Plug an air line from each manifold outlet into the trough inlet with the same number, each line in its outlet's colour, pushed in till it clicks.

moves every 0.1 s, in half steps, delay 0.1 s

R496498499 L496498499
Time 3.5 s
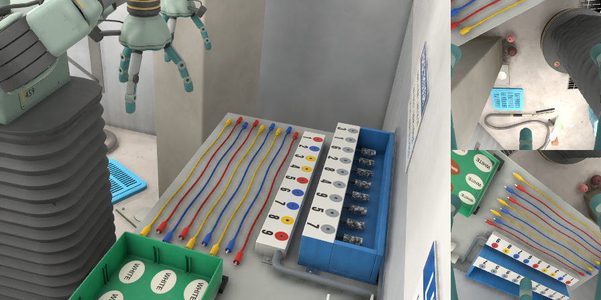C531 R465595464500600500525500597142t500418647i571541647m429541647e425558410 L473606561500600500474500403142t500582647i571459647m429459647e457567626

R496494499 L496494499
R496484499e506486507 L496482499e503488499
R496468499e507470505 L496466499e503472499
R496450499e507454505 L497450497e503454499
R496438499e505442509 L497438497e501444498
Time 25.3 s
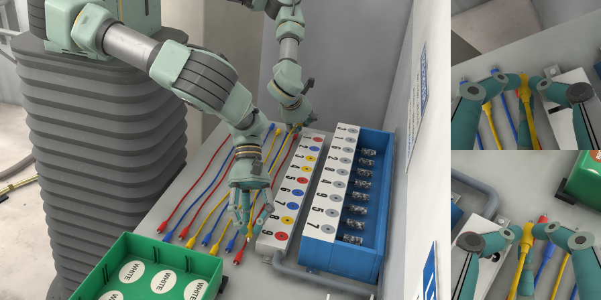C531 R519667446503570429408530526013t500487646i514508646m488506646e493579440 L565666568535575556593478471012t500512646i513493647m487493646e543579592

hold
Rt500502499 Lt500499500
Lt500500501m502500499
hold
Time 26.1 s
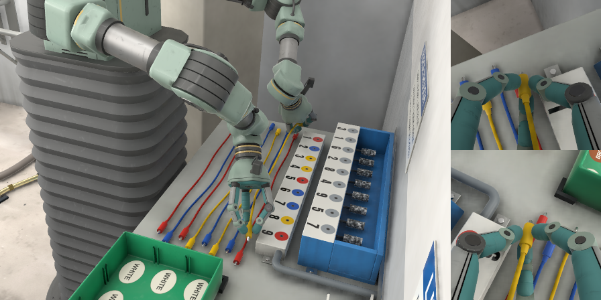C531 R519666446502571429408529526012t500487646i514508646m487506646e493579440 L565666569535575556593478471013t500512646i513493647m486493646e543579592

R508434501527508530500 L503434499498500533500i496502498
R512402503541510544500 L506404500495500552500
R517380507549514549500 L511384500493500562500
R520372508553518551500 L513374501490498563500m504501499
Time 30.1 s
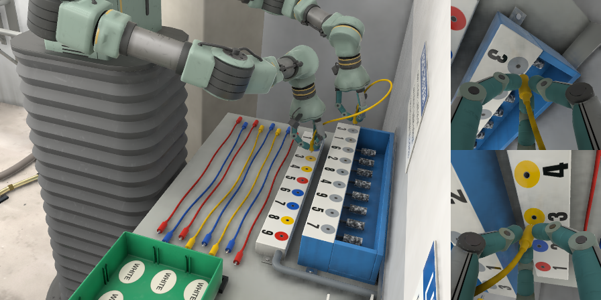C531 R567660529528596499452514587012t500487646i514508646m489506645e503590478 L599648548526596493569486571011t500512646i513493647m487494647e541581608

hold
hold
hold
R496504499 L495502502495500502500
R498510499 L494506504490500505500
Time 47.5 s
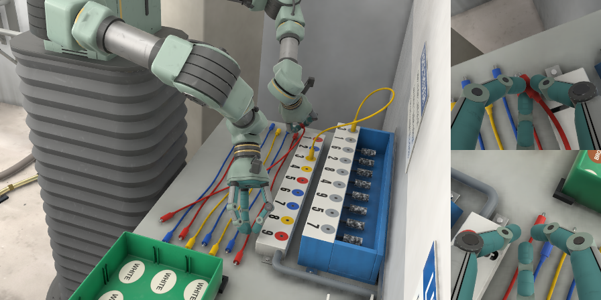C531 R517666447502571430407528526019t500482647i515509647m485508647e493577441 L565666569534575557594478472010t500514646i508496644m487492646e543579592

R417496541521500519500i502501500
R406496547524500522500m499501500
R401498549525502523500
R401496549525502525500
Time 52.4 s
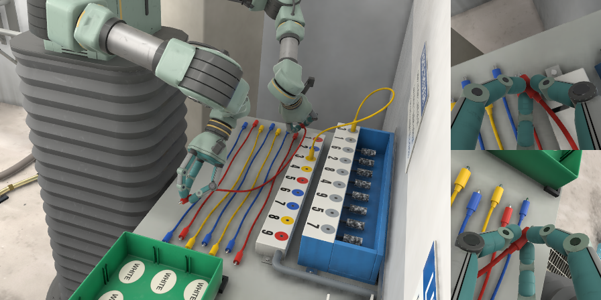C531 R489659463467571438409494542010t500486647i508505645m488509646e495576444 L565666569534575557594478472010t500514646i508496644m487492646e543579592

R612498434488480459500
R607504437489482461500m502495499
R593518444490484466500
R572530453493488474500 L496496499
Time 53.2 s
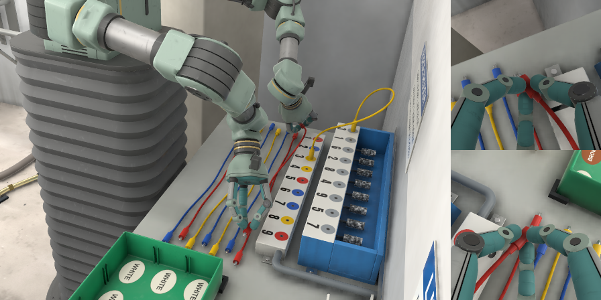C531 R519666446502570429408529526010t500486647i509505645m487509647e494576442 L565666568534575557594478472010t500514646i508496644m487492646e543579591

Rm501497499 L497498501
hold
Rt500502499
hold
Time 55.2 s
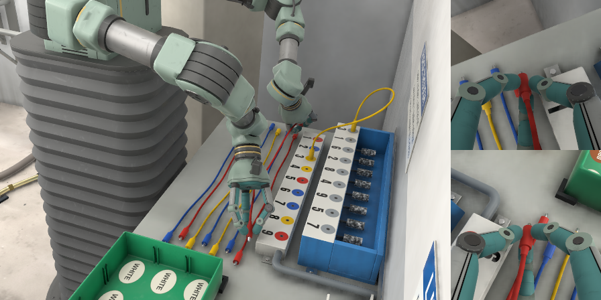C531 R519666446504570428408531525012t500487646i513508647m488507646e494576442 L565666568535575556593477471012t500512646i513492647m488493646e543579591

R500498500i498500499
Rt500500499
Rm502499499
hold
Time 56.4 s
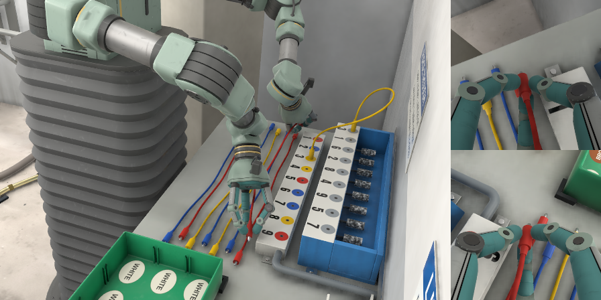C531 R519667446504570428408531525012t500486646i513508647m488506646e494576442 L565666568535575557593478472012t500512646i513492647m488493646e543579591

R497494501502500501500 L498494499499500502500
R500478500509502510500 L499476497498500510500
R503454497518504520500 L500454496498500523500
R507420494533508537500 L500420494497500542500
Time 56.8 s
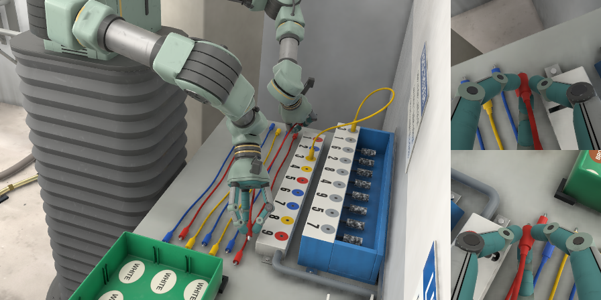C531 R519665446501572430407527526012t500487646i513508647m487506646e493574440 L565665568533576556594480472012t500512646i513492647m488493646e544577592

R509394493545512550500 L499394491494500558500i497501500
R516376493553516555500 L503376488492498564500
R520372493554520549500 L507374483487492560500
R530378490548532525500 L518380475479476541500
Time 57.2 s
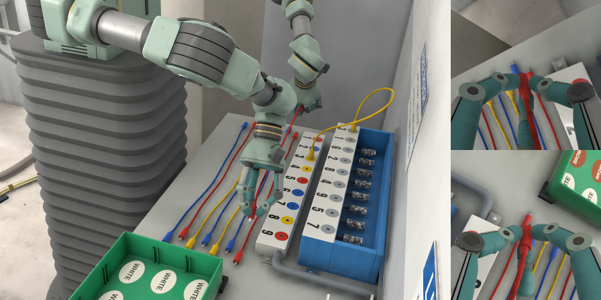C531 R521648445475583451407493536012t500487646i513508647m487506646e490560434 L565648567507584554595510472012t500512646i513492648m488494646e544563595

R539386487538546502500 L530388467473458519500i497501498m503501499
R548392482529562481500 L539394460468440500500
R555398481520570471500 L544398455466430489500
R560408483516572465500 L538408442466432482500
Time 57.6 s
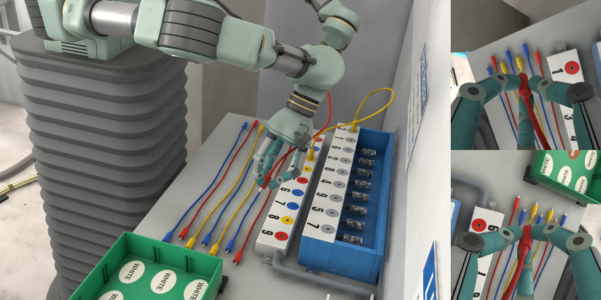C531 R528629444465591480420482557012t500487646i513508647m487506646e485552429 L570629560485591538598519494012t500512646i513492647m488494646e544555598

R568422490511568461500 L527422425467440481500
R582444500505562459500 L510442399466454476500i497502499
R593464511502556458500 L494462377468466472500
R596482518498550456500 L479480363469476469500
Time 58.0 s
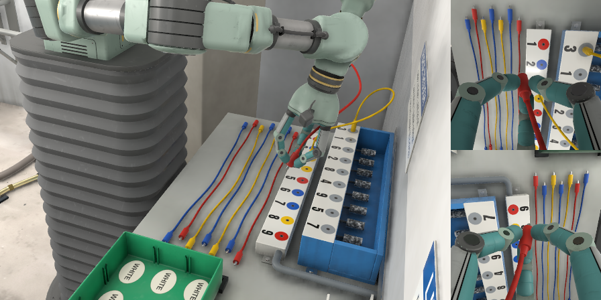C531 R542617442482598497446493584012t500487646i513508647m487506646e484550428 L575617545487598513596509525012t500512646i513492647m488494646e544554597

R590494522496548455500 L467494360469482469500
R573508528493544458500 L450508364471488469500e505548455
R555524535492540460500 L432524372473494470500e504560457
R541538538491536462500e508556501 L423540384475498471500
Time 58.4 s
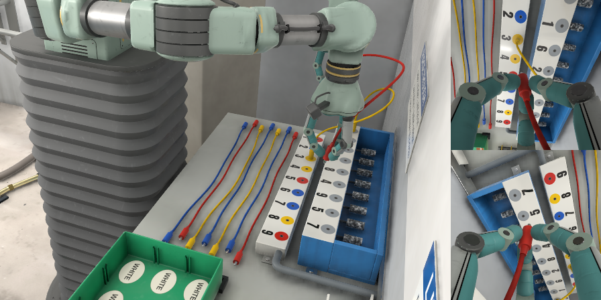C531 R558617446506600496471506596012t500487646i513508647m488506646e485555429 L570616521505600496594497535012t500512646i513492647m488494646e544561590

R533546537492532465500e504560500 L425554395476500473500
R523556528495524474500e506560502 L442578424482500480500
R512566520498514484500e508552507 L463602453e495554474
R503572514 L480624479e488590482
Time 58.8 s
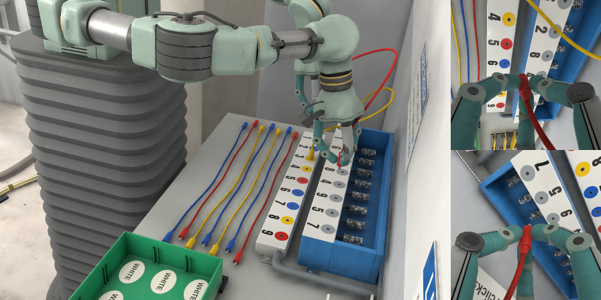C531 R564625451523597489490513599012t500487646i513508647m488506646e486564429 L559627504520597484592487536012t500513646i513492647m488494646e544572583

R498576510 L490632494498500499500e484598492
R497576507 L492626499
R496576505 L496612500
R497564503 L496586500
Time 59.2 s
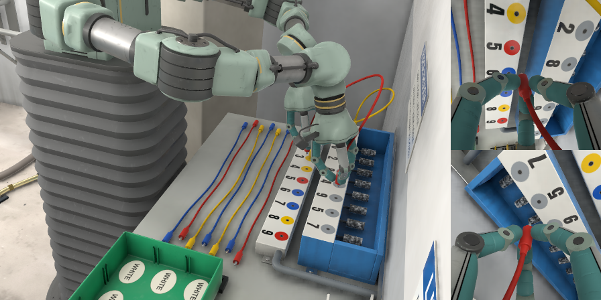C531 R564639453525596489492514599012t500487646i513508647m488506646e486572430 L557649502520596483592487536012t500513646i513492647m488494646e541588582

R495550502 L496560500
R496528500 L497530503
R497512501 L497512503
hold
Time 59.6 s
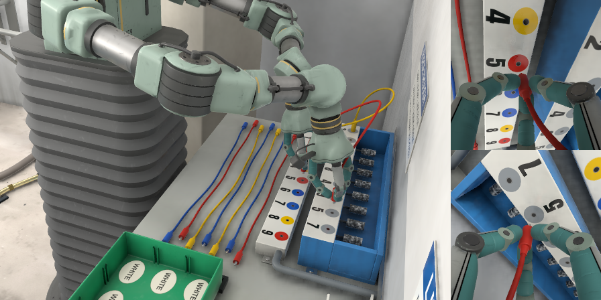C531 R564647453525596489492513599012t500487646i513508647m488506646e486577431 L557660502520596482592487536012t500513646i513492647m488494646e540593582

hold
hold
hold
hold
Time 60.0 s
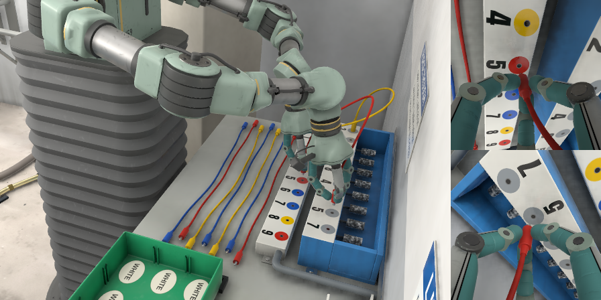C531 R564647453525596489492513599012t500487646i513508647m488506646e486577431 L557660502521596482592487536012t500513646i513492647m488494646e540593582

hold
L499496504
R497494503
hold
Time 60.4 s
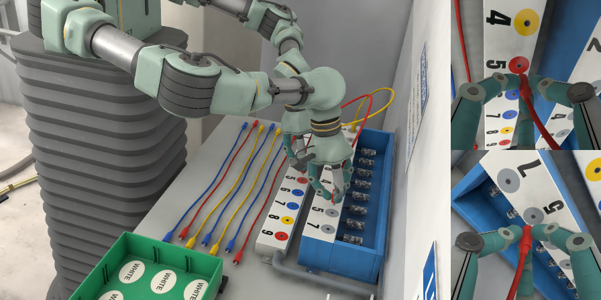C531 R564647453525596489492513599012t500487646i513508647m488506646e486577431 L557660502521596482592487536012t500513646i513492647m488494646e540593582

hold
hold
hold
hold
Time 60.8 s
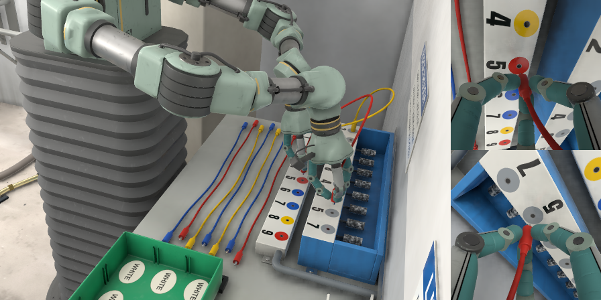C531 R564647453525596489492513599012t500487646i513508647m488506646e486576431 L557660502521596482592487536012t500513646i513492647m488494646e540593582

hold
R497504501503500499500 L499502502
R498512499505500498500 L499506502
R496522499508500497500 L499512502
R496524499508500497500 L499516502
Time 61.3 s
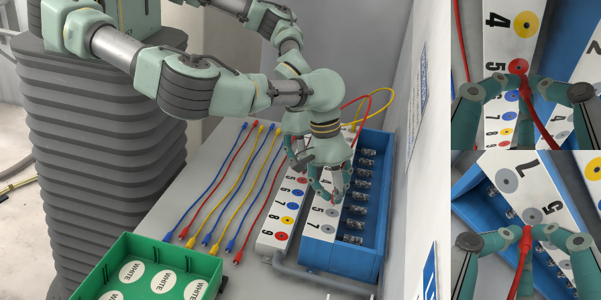C531 R564649453526596491492511599012t500487646i513508647m488506646e485578430 L557661502521596482592487536012t500513646i513492647m488494646e539594582

R496524500 L499518504
R497520501504500501500 L499518504i498503498m502501499
R499512502502500507500 L499512502505500504500
R500506500502500516500 L502506501511500511500
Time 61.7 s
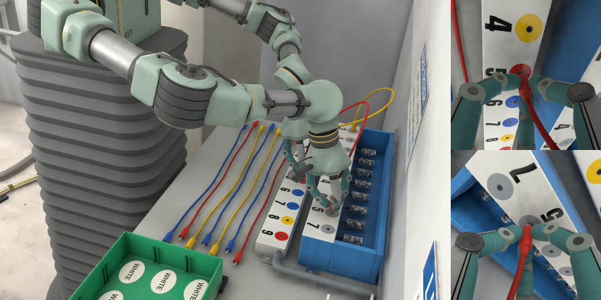C531 R564653453525597494492508599012t500487646i513508647m488506646e485581430 L557665502520596483592487536012t500513646i513493647m488494646e539596582

R503500499505500526500 L503500497518500520500
R503500499508500533500 L505498498524500527500i496501499
R503500499508502533500 L503498497523500528500
R502498501508500529500 L501498498519500523500
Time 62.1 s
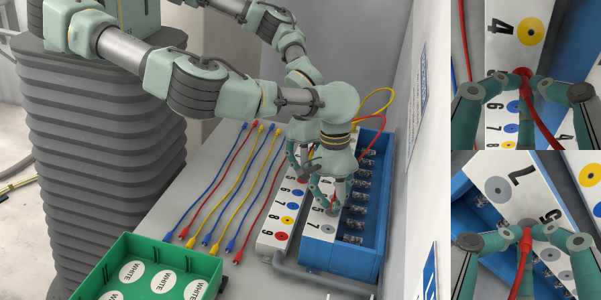C531 R565654452508600498491503600011t500487646i512508646m488505646e492580439 L558665502507600495594495535011t500513646i513493647m488494646e538592573

L498498499512500513500
hold
hold
L497496501500500500500
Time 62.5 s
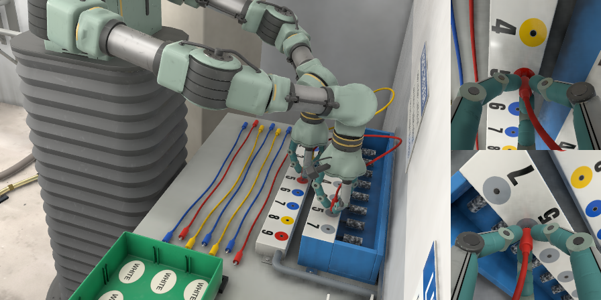C531 R565654453501600500491500600011t500487646i512508647m488505646e495579445 L558665502501600500594499535011t500513646i512493647m488494646e538591568

hold
hold
hold
hold
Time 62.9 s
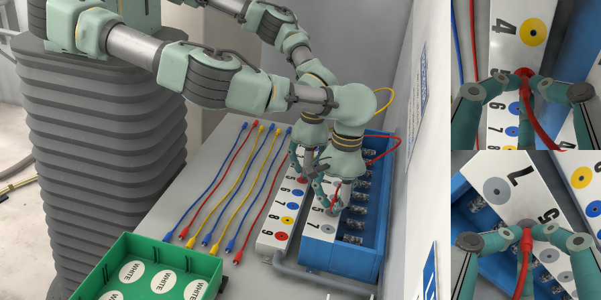C531 R565654452501600500491500600011t500487646i512508647m488505646e495579445 L558665502500600500594499535011t500513646i512493647m488494646e538591568

hold
R492498503
hold
hold
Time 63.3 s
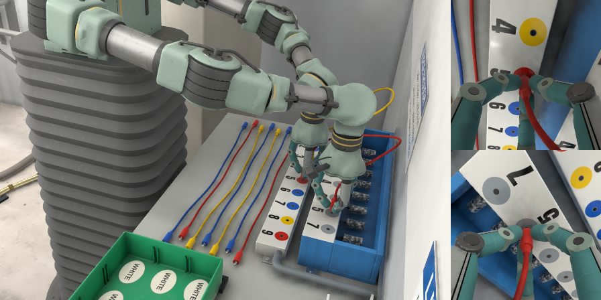C531 R565654453501600500491500600011t500487646i512508647m488505646e495579444 L558665502501600500594499535011t500513646i512493647m488494646e538591568

hold
L497498503
hold
Rt500504498i495496497m506497497 Lt500496498i493504496m506502497
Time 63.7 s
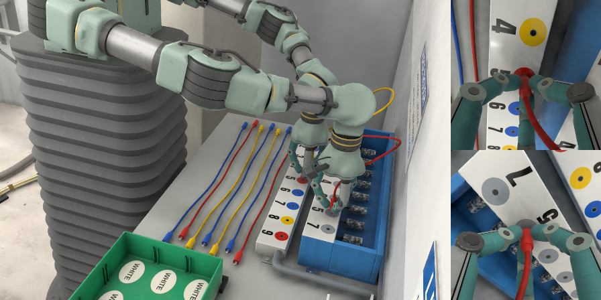C531 R564654453501600500491500600011t500487646i512508647m488505646e495579444 L558665502501600500594499535011t500513646i512493647m488494646e538591569

Rt500510495i488492493m513493493 Lt500490495i486508492m513506493
Rt500515492i482488489m519489488 Lt500485492i480512487m520510488
R496498500i482489489 Lt500485492i480512487
L497498503m519510488
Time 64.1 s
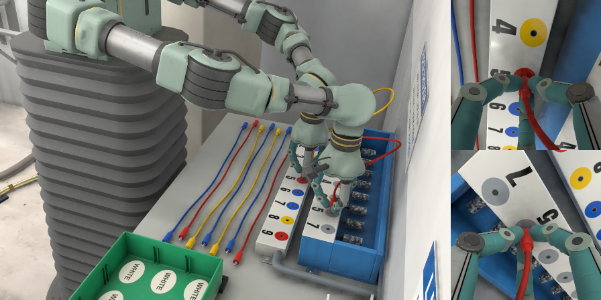C531 R564654453501600500491500600008t500488645i511506646m489504645e495579444 L558665502500600500594499535008t500511645i511493646m489495645e538591569

R495500502 L495500502
R495504502 L495504502
R495510502 L495510502
R495518502t500517491i480488487m521489486 L495518502t500485492i479512486m520510487
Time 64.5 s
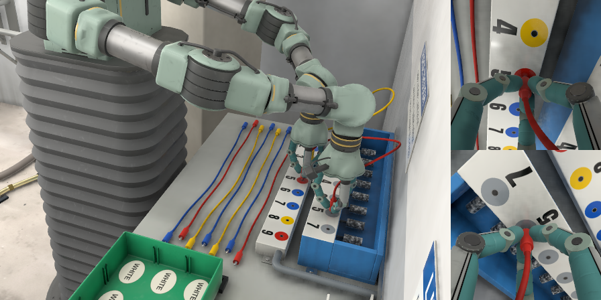C531 R564655453501600500491500600008t500488645i511507646m489504645e495580444 L557666502501600500594499535008t500511645i511494646m489495645e538591569

R495526502t500519489i478486484m523488483 L495526502t500482490i477514483m523511484
R495534502t499521487i476485482m526486481 L497534503t500480488i474515481m525513482
R495540502 L497542503t500479487i473516479m526513481
R495544502t500519488i474485480m526487482 L497544503
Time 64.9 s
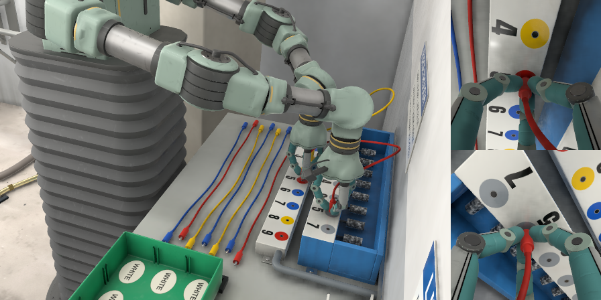C531 R564656453502600500491501600007t500489645i511507645m490504644e495581446 L557667502502600499594499535007t500511645i511494645m490496644e537593568

R496544500 L497542503t500480488
R495534502 L497534503
R493522502 L496520505i474515481
R493512502 L496510505
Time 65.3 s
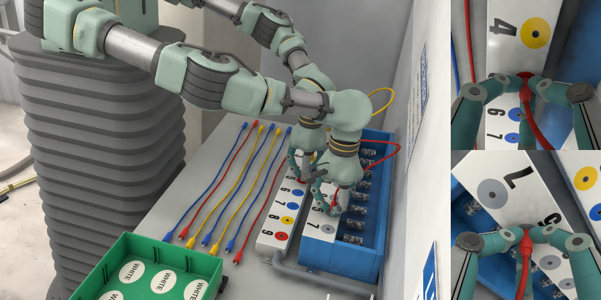C531 R565657453502600500491501600007t500489644i510506644m489503644e496582447 L557668502502600499594499535007t500511645i510494645m489496644e537593567

R494502500 L498500506
R493498502 L496494505
R493498502
R493498502 L496496505
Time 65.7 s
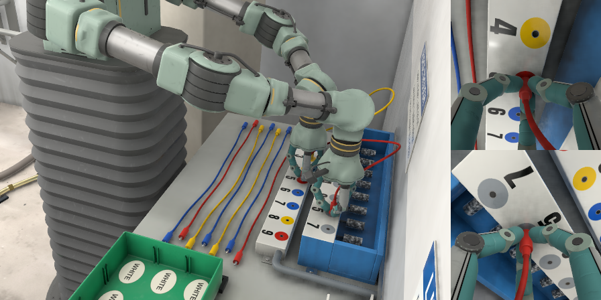C531 R565657453501600500491500600007t500489644i510507645m489503645e495581446 L557668502500600500594499535007t500511645i510494645m489496644e537593568

hold
hold
Rt500511494i485491491m516493491 Lt500481488i476514482m524511483
Rt500501499i498499499m502499499 Lt500491494i486508491m514506492
Rt500499500i501501500m499501500 Lt500503500i501500499m500497500
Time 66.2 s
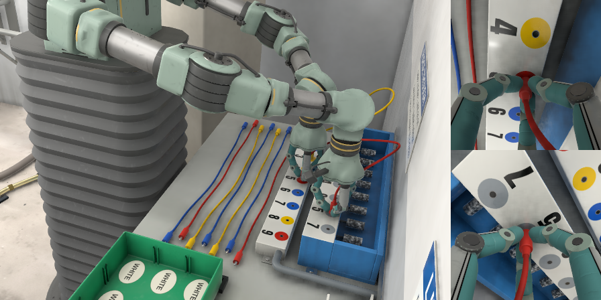C531 R565657453501600500491500600009t500488645i510507645m488503645e495581445 L557668502501600500594499535008t500512645i510494645m489496645e537593568

Rt500498500i502501500m498501500 Lt500508501i507496501m494494502
Rt500497500i502501500m498501500 Lt500508501i508496501m494493502
Ri502501500 Li507496502m494494502
Rt500499500 Li503498501m497498501
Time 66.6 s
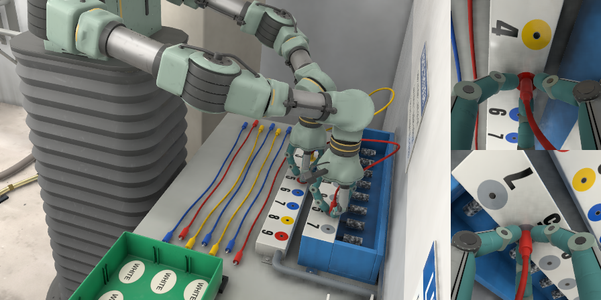C531 R564657453501600500491500600014t500485645i512508645m485505645e495581445 L557668502500600500594499535024t500520646i517490646m483490647e537593568

Rm500501500 Lt500500501m499500500
L497496501t500499500i499500500m501501500
R495494502 L497494501
R495484502 L497484501
R495464502 L499464502
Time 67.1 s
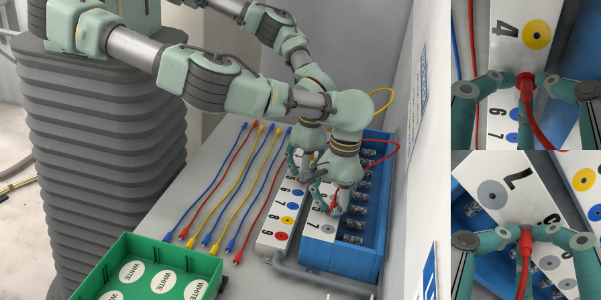C531 R564657453501600500491500600015t500484645i513509645m485505645e495581445 L557668502500600500594499535024t500520647i518490647m483490647e538592569

R496438500 L497438501
R495410502 L497410503
R495386502 L495382502
R494366504t500498501i502500501m499502501 L495358502
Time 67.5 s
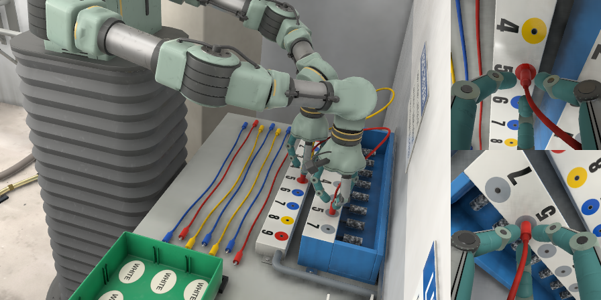C531 R564646453501600500491500600015t500484645i513509645m485506645e494573441 L557657502501600500594499535024t500520646i517490647m483490647e540584570

R490354503t500497501i503501501m498503501 L491342505
R483352506t500497501i503501501m498503501 L486338509
R462364509499498502500t500497501m498503501 L472352521501502503500
R426392514498490506500i502501501 L455384543504508501500
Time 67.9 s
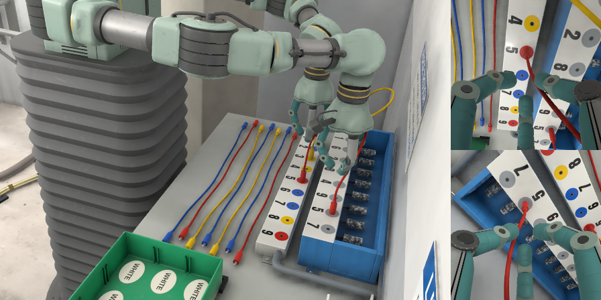C531 R563622453501600500491500600020t500482646i516510646m484508646e492557437 L556631503501600500594499535024t500520646i517490647m483490647e543567573

R391432520496476509500 L445428564507518503500
R362474523494458515500 L448472578514532503500
R346506526495444519500 L456506584519542505500
R339524527493434523500 L463524584523548507500
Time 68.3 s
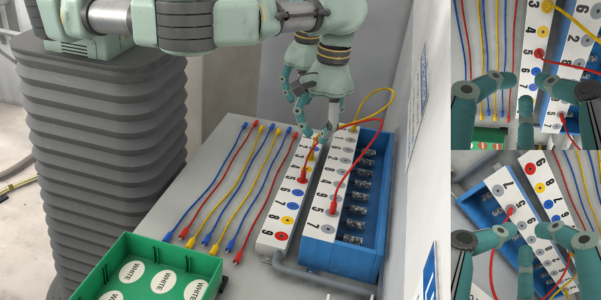C531 R545611456496600497475502597023t500480646i517510647m483510647e482549426 L548619514500600505597499523024t500520646i517490647m483490647e544559582

R340538523491430524500 L465532589522550509500
R352550517491428524500 L461540601522552509500
R362564508491428524500 L455550615523554507500
R374576502492426527500 L448560628523554507500
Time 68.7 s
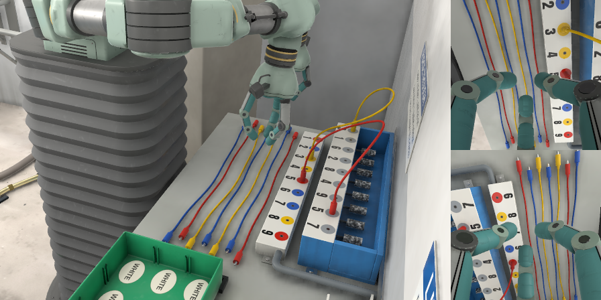C531 R518618459486598487438502579024t500480646i517510647m483510647e474549419 L541625530499598518600502493024t500520646i517490647m483490647e544558590

R381584496490426526500 L443566634523554507500
R386588494491426524500 L441570638523552507500
R387590492491426524500 L441570640523554507500
R387592492491428524500 L441570640523554507500
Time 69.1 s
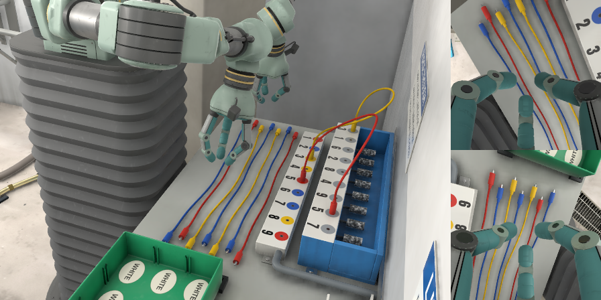C531 R497633458481595474411494545024t500480646i517510647m483510647e473554417 L532637553504595531592509462024t500520646i517490647m483490647e544561602

R387590492491428524500 L440570637523554507500
R390590491491430522500 L441570634523550507500
R400592491492440520500 L449574620519544505500
R421596488494456515500 L458582595514532503500
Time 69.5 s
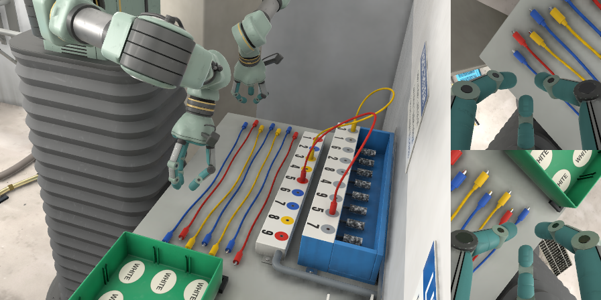C531 R478649456482590460402482505024t500480646i517510647m483510647e477563420 L523649577512590541576519437024t500520646i517490647m483490647e542566610

R442592488497474507500 L472584566508518501500
R464576488 L482574540504508500500
R480554492 L489554522
R490528494500500500500
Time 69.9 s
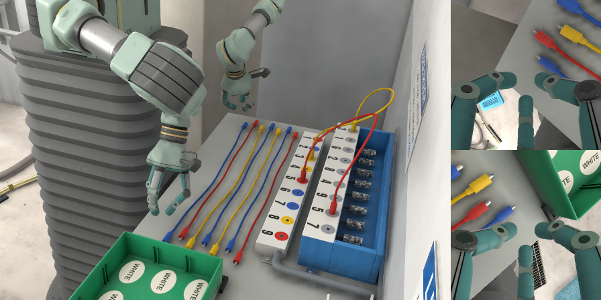C531 R469664454484588456403477489024t500480646i517510647m483510647e478574422 L518663589516588544568523430024t500520646i517490647m483490647e541575612

L497508503500500500500
hold
hold
L498498499
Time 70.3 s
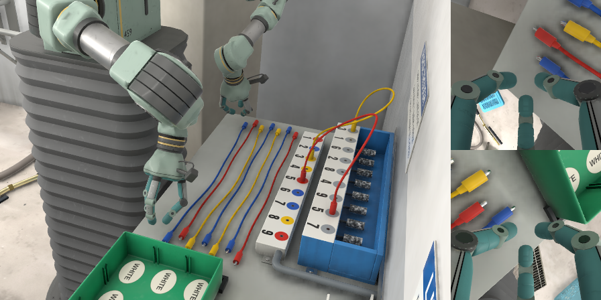C531 R468666453484588456403477489024t500480646i517510647m483510647e478575421 L518666589516588544568523430024t500520646i517490647m483490647e541576612

hold
R500498500
R503498499 L499500497
hold
R500498500
hold
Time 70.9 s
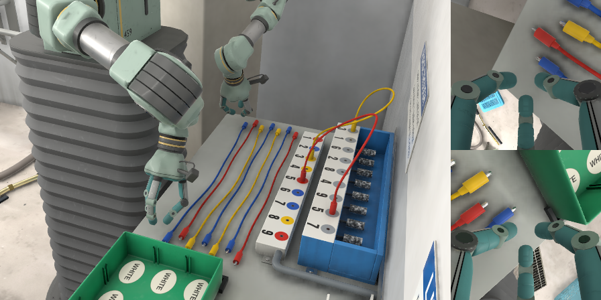C531 R469666453484588456403477490024t500480646i517510647m483510647e478575421 L518666589516588544568523430024t500520646i517490647m483490647e541576612

hold
R501508498500500496500 L503508499499500497500
R507518494497500490500 L510518495498500495500
R513534488495500485500 L520534493497500492500
R519542484492500482500 L525542491497502490500
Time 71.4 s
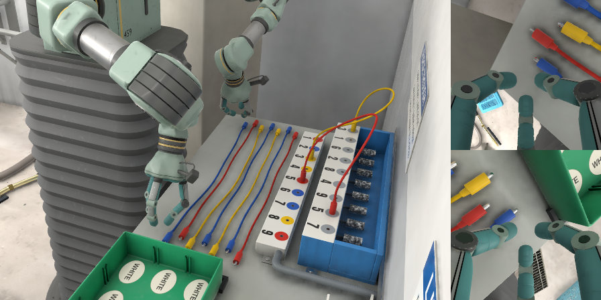C531 R470668453486588455403480490024t500480646i517510647m483510647e478577422 L519668588517588544568522430024t500520646i517490647m483490647e541578611

R514540486 L520542493497500492500
R507532492495500491500 L510534495498500495500
R498522499494502500500 L501522498503498497500
R491514505491506505500 L494514498510498497500
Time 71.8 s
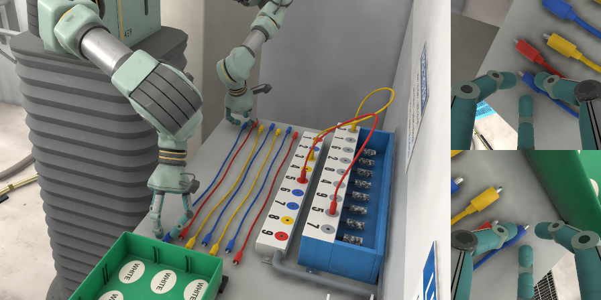C531 R473675450492587452401486491024t500480646i517510647m483510647e478582423 L523675587521588543569518430024t500520646i517490647m483490647e540583610

R487508512487510510500 L492508499519496497500
R483504515485514516500 L487504499522494498500
R481502516482516519500 L487502499525494497500
R481500516481516521500 L485502500527492498500m498499501
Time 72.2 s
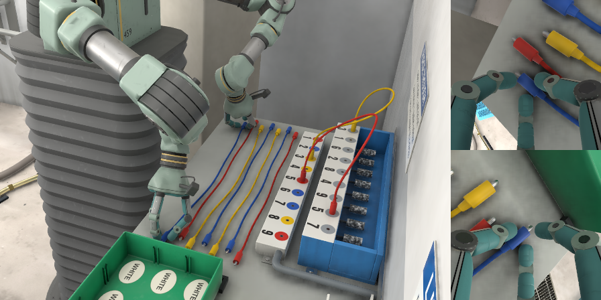C531 R470677452484583446402479498022t500480646i517510647m485509646e483585429 L522677587521583552571524434023t500519646i517490647m484491646e541586601

R478500517479516520500m497501501 L485502500527492498500m497499501
R478502517479516520500m497501501 L485502500527492498500t500501501
R478502517480516518500m497501501 L485502500527494498500t500502501
R481504516482516519500 L487502499527494498500m497499501
